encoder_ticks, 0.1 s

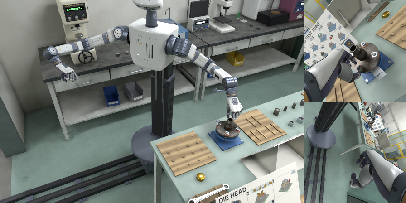R joints 17 66 -5 92 -74 99 76, 440 -421 1018, 24 9 -97, -36 93 0, 22, tips 16 21 107, 17 72 108, 7 44 74, -10 40 66, -22 39 60. L joints -52 13 69 122 50 -64 4, 125 607 920, 0 0 -100, -70 -72 0, 15, tips 15 -25 124, 16 -68 125, 6 -44 74, -10 -40 66, -21 -39 59. Torso joints 776. Base. Camera 1307 775 1906, -67 -41 -61, -52 85 -1
2241,2793,1991,3096,1209,3177,2914,22,16,21,107,17,72,108,7,44,74,-10,40,66,-22,39,60,1457,2195,2831,3433,2618,1322,2097,15,15,-25,124,16,-68,125,6,-44,74,-10,-40,66,-21,-39,59,776,0,0,2048

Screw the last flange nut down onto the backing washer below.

2241,2793,1991,3096,1209,3176,2915,22,16,22,107,17,73,108,7,44,74,-10,40,66,-21,39,60,1466,2195,2847,3439,2623,1301,2091,15,15,-25,124,15,-67,125,6,-43,74,-10,-40,66,-21,-40,59,776,0,0,2048
